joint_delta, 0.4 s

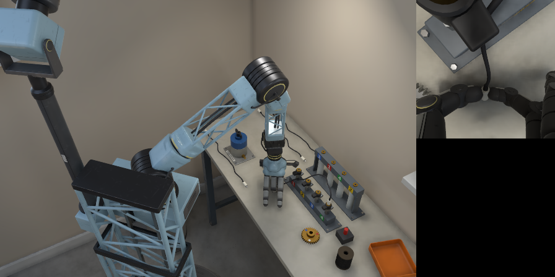R joints 54 51 21 120 117 -25 12, 471 -345 9, -8 -8 -99, -98 -15 9, 6, tips 0 -16 157, 30 110 169, 0 13 159, -30 111 168. Torso joints 635. Base. Camera -743 -604 1523, 65 31 -70, 36 -93 -7

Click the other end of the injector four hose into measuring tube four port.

R502497503501503497497494t500515491i500493504m500475484r500493504 B500500500
